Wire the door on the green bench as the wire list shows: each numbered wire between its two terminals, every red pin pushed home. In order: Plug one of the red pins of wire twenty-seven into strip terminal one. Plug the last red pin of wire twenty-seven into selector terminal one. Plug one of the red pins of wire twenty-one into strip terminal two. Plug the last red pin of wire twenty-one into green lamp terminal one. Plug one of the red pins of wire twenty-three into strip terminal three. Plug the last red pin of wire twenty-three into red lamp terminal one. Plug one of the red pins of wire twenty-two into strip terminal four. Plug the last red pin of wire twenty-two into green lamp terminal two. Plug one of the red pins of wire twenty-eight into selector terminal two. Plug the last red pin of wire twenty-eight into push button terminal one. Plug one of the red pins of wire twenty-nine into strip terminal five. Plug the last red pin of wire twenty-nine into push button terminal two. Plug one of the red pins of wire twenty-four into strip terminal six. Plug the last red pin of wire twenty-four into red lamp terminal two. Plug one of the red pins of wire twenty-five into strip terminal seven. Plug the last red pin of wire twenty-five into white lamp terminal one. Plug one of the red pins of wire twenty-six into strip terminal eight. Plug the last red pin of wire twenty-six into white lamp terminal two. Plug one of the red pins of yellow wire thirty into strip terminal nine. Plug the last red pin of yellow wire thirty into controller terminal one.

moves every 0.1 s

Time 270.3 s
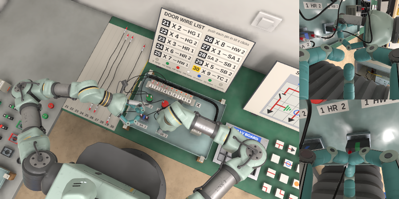C574 R513774293483599502544509411000t500491632i505503631m492505632e582711255 L488747300581554476559423527018t500517633i515492632m485491633e374736317

L461484517495491505500
L463492519492487509500
L470500519491484511500
L477506518490483512500
L481508518490483513500
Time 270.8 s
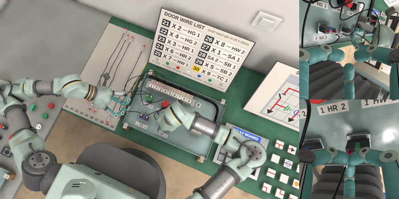C574 R513774293483598502544510411000t500491631i505503630m492505632e582712254 L473746308577562486560437548018t500517633i515492632m485491633e361727313

L482509518490483513500
L482509518490482513500
L481509517490482512500
L482509517490482512500
L482509517491483513500
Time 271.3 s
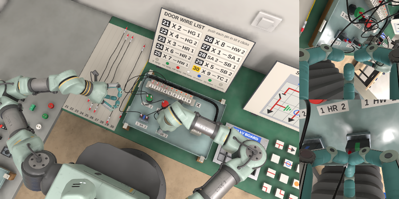C574 R513774293483598502544510411000t500491631i505503630m492505632e582712254 L465751316568573494555455570018t500517633i515492632m485491633e358723312

L483509517491483513500
L484510517490483513500
L485510516490482512500
L486512516490482512500
L487512515491482512500
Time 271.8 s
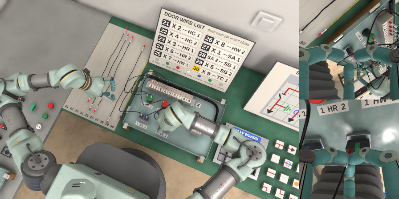C574 R513774293483598502544509411000t500491631i505503630m492505632e582712254 L457757324552585498538479590018t500517633i515492632m485491633e358721313

L488513515491483513500
L490514514490483513500
L493515513490483513500
L495517511490482512500
L498519510491482513500
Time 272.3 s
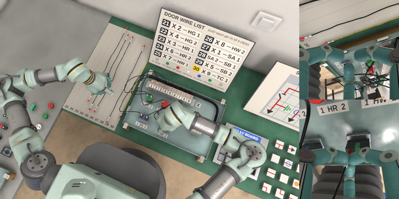C574 R513774293483598502544509411000t500491631i505503630m492505632e582712254 L452764330536593496514498599018t500517633i515492632m485491633e363721317

L501521508491483513500
L504522508491483512500
L504521507491484511500
L503514504494489508500
hold
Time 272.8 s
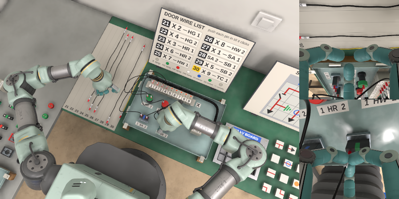C574 R513774293483598502544509411000t500491631i505503630m492505632e582712254 L453773333522597491491512599018t500517633i515492632m485491633e373724321

hold
hold
L500499500500500500500
hold
R500508498t500516488i481489481m521487480 L501501500500504500500
R500501498t500505494i493496492m510494490 L501503500502511500500
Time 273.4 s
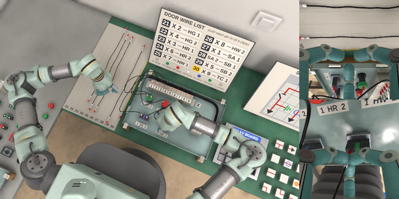C574 R513774293483599502544509411000t500491631i505503630m492505632e582712254 L453773333521597490493511599018t500517633i515492632m485491633e373724321

R500498498t500492500i508504500m495502499 L502505500503518501500
Rt500487502i514508502m489506501 L502505500504521501500
Rt500486504i516510504m487507503 L502505499503522501500
R499497498t500492501i510506503m491505502 L501505498503522501500
R500491498t500496500i506503501m495503501 L501505498503522501500
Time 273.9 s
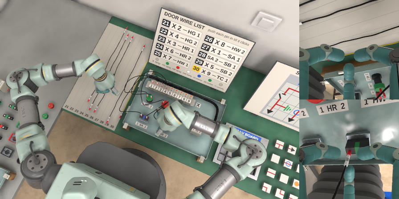C574 R513774293483599501544508411030t500477633i520511633m480512633e582711255 L453776334516598489524507597018t500517633i515492632m485491633e375722323

R501479498t500490500i510505501m491505501 L502505499504522501500
R502467499t500488506i516509511m484509511 L502506499504522501500
R502460499t500480514i517510513m483510513 L502506499504522501500
R502462499t500485512i513508511m487508511 L501506499504522501500
R502468498500501501500i506504504m494504504 L501505499504522501500
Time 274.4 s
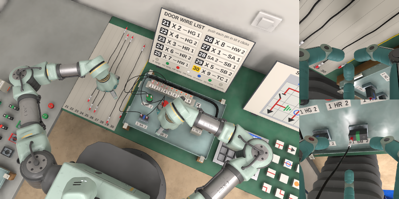C574 R514760293483599501544509411075t500455646i540523646m460523646e583703255 L454779334511599490555502583018t500517633i515492632m485491633e378721325

R502475498m498501501 L501506499503522502500
R502479498500502502500 L502505499503522502500
R503480499500502502500t500499499 L502506500503522501500
R503480499501502503500 L502506499504522501500
R503480499 L502506499504522501500
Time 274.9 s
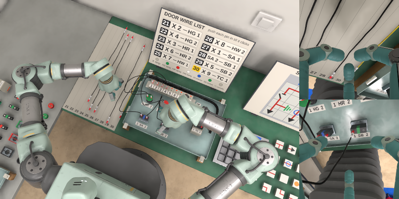C574 R515751293480598502541511409077t500453646i541523646m460524646e585698253 L454782334506600492580500560018t500517633i515492632m485491633e382719326

R502480498501501503500 L503506498504522501500
R502480498500502502500 L503507498503521501500
R503480499500502503500 L504508497503521501500
R503480499500502502500 L506509497504522501500
R503481499501502503500 L507510496504522501500
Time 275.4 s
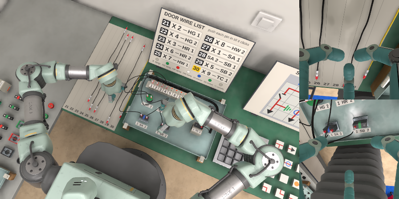C574 R516742293477597503538512408077t500453646i541523646m460524646e586694250 L456786334502600496595499530018t500517633i515492632m485491633e385718328

R502480498501502502500 L509512495504521501500
R502480498501502502500 L510515494503520501500
R502480499501502502500 L508517495502516501500
R502480499501502503500 L506517496501511501500
R502481501501502503500 L503516498501506500500
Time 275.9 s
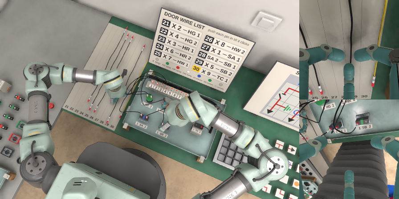C574 R517734293473596506535515408077t500453646i541523646m460524646e587691248 L460794332500600499600500505018t500517633i515492632m485491633e391720329

R501481502500502503500 L501515498
R500480507501503504500 L500512499t500494500i496502500m504503500
R499477513501504506500
R496474523502506508500 Lt500495500i496502500m500500501
R494471536503508511500 Lt500495500i496502500m498499501
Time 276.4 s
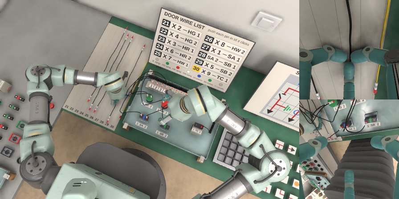C574 R516724299465593509528519406077t500453646i541523646m460524646e587688248 L460797332500600500600500503009t500511633i511494633m488493631e391723328

R492470546503510513500 Lt500496500i496502500
R491470550504511514500 Lt500495500i496502500
R491472545503510513500 L499501499t500495500i496502500
R492476536503508511500 Lt500495500i496502500
R495483524502506507500 Lt500495500i496503500
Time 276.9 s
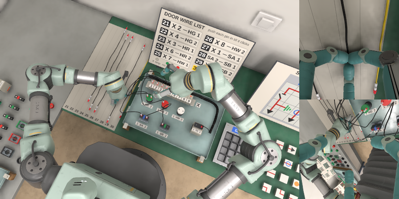C574 R512712319450585519509527404077t500453646i541523646m460523646e582688255 L460797332500600500600500503004t500505633i507495633m487492632e391723328

R497491512 Lt500499499i498502499m500500501
Lt500496497i495504496m503502499
Lt500495496i494505495m505503498
L498497499
L496488499
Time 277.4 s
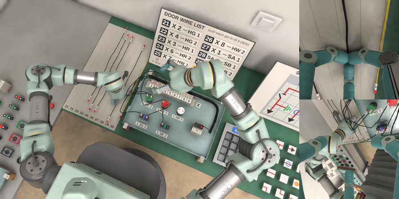C574 R512711321449584520507528404077t500453646i541524646m460523646e581688257 L460797332500600500600500503002t500505633i507495633m489494631e391722328

L494477501
L492467502
R500499498 L490460504500501500500
L488454506500503500500
L491448508500507500500
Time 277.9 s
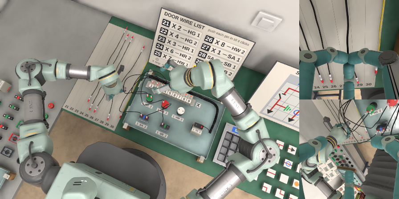C574 R512711321449584521507528404077t500453646i541524646m460523646e581688257 L456781334500600500600500501000t500505633i507495634m491494630e387714329

L495444508500512500500
L500444508500516501500
L503447508500517501500
L504454507500516500500
L504463505500513500500
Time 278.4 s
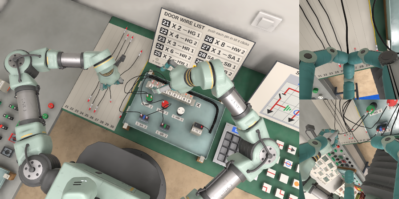C574 R512711321449584520507528404077t500453646i541523646m460523646e581688257 L456759338500600500598500478000t500505633i507495634m491494630e386698330

L502475503500509500500
L501486501
hold
hold
hold
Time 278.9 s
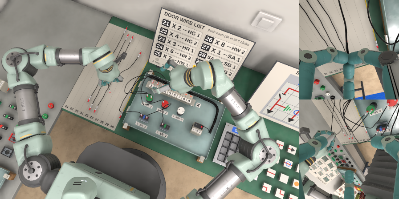C574 R512711321449584520507528404077t500453646i541523646m460523646e581688257 L456754339500600500596500473000t500505633i507495634m491494630e387694330

hold
hold
hold
L501487499498499497500
L502474499496498494500
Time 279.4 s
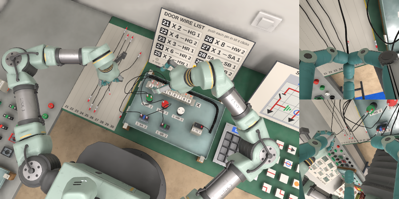C574 R512711321449584520507528404077t500453646i541524646m460523646e581688257 L457752339502600499596498473000t500505633i507495634m491494630e386694330

L503457500494497490500
L504447499492496487500
L504440499491495485500
L505436499490495484500
L505436500490495484500
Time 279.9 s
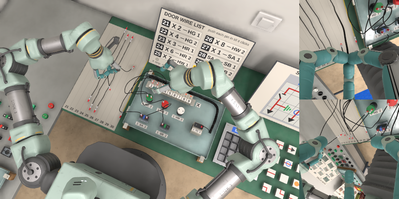C574 R512711321449584520507528404077t500453646i541524646m460523646e581688257 L459728339523597487595475482000t500505633i507495634m491494630e380688327

L506435500490495484500
L506436499490495484500
L507436498490495484500
L510437496490495484500
L513438493490495485500
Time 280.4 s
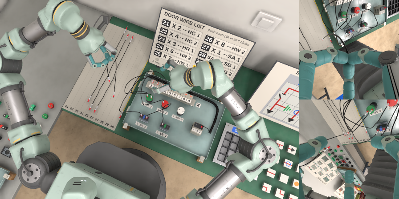C574 R512711321449584520507528404077t500453646i541524646m460523646e581688257 L463700339547585476587451494000t500505633i507495634m491494630e379682326

L518440489490495485500
L522442487491496486500
L527446483492496487500
Rt500504499i496498499m504498499 L531449481492496487500
R498499499501500501500t500510493i490494490m510494490 L534454478493496488500
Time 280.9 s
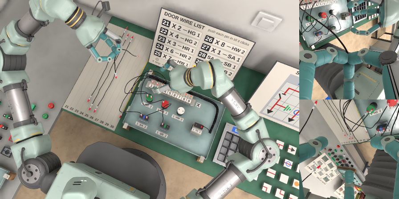C574 R512711321449584520507528404076t500454646i540523646m460523646e581688257 L473678333563571469576435506000t500505633i507495634m491494630e385677327

R496500500t500512489i489494488m510494489 L536459477494497489500
R494501501501501501500t500512489i490494489m510494489 L534465477495497491500
R494502501500501501500t500510496i494496499m506496499 L532469478495497492500
R493502501500501501500t500497503i499499498m501499497 L527473480495498493500
R493501501500501501500t500496501i499500498m501499498 L524477483496498494500
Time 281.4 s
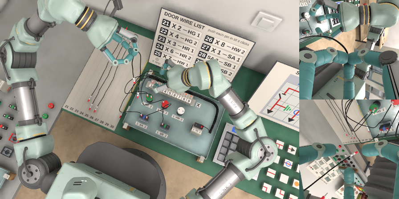C574 R509712322448583521506528404046t500467638i526515634m474515634e580689258 L489661323574558467565426516000t500505633i507495634m491494630e395674329

R493501502t500498496i500500497 L520481486497499495500
R493501502501501501500t500504495i499499498m502499498 L516484489498499496500
R493501501t500508497i489494495m511494494 L512488491499499497500
R494501501500501502500t500501500i500500501m500501500 L508491493499499498500
R494501501t500502498i497498499m503499499
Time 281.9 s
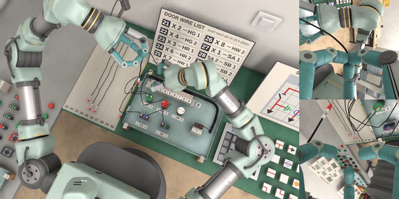C574 R506713323447582522504529404037t500471633i522513631m478513631e579691259 L495655320577554466561423519000t500505633i507495634m491494630e400672329

R494502501500501502500t500498500i505503502m494503503
R493502501i504502501
R493501501m496502501
R495500500
hold
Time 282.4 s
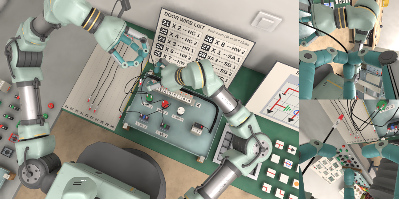C574 R504714324446581523503529404044t500470633i526515632m474515632e578692261 L495655320578553466561423520000t500505633i507495634m491494630e401672329

hold
hold
hold
hold
hold
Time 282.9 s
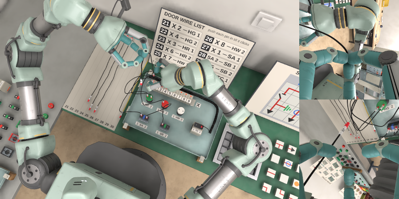C574 R504714324446581523503529404044t500470633i526515632m474515632e578692261 L495655320578553466561423520000t500505633i507495634m491494630e401672329

hold
hold
hold
hold
hold
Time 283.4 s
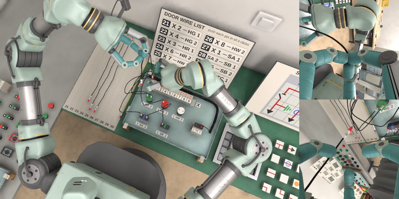C574 R504714324446581523503529404044t500470633i526515632m474515632e578692261 L495655320578553466561423520000t500505633i507495634m491494630e401672329

hold
hold
hold
hold
hold
